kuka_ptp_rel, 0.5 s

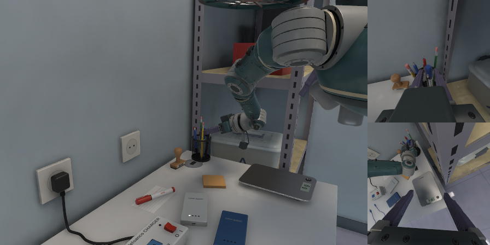R joints 75 36 -61 119 -98 89 59, 326 -38 293, 18 38 -90, 37 -88 -30, 80. L joints 71 10 -127 55 -153 75 -48, 515 265 115, 65 64 -41, 70 -71 0, 28. Torso joints 594. Camera -449 452 434, 96 -10 -28, -10 -99 2

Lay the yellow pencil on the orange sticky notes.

L: PTP_REL {A1 9.60, A2 5.93, A3 3.19, A4 24.62, A5 3.91, A6 14.13, A7 3.23}
L: GRIP(22.8)
